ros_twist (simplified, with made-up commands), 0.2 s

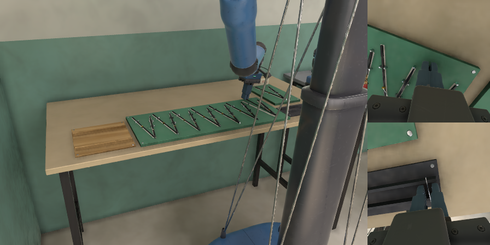R 325 -387 20, 0 0 -100, 0 -100 0, 13. L 486 -116 26, 3 17 -98, 14 -98 -16, 3. Base. Camera -701 674 547, 84 -33 -43, -37 -93 0

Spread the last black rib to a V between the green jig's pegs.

right_twist: {linear: {x: -0.002, y: 0.001, z: -0.008}, angular: {x: 0.00, y: 0.00, z: 0.00}}
right_gripper: {position: 0.013}
left_twist: {linear: {x: 0.000, y: 0.030, z: -0.030}, angular: {x: -0.41, y: 0.05, z: 0.12}}
left_gripper: {position: 0.000}
cmd_vel: {linear: {x: 0.000, y: 0.000}, angular: {z: 0.00}}
